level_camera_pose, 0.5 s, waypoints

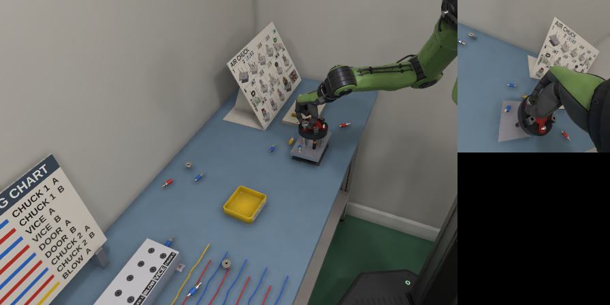R 206 747 1011, -2 100 -2, -59 0 81, 14, tips 17 27 124, 15 67 125, 7 45 74, -10 41 67. Base. Camera 898, -4 65 76, 100 7 0
R551687503498600498441500581014t500500500i500500500m500500500r500500500 B500500500

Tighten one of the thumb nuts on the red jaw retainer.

R552687503498600498441500581004t483508500i516493500m500500499
